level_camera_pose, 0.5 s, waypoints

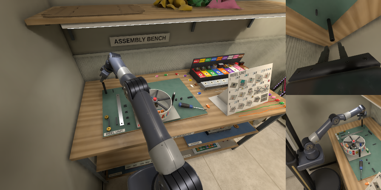R -300 526 711, -55 82 16, -27 1 -96, 31. Base. Camera 688, 0 70 72, 100 0 0
R425632428445582516473501404031 B500500500

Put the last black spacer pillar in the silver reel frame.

R424643428444581516473500404031
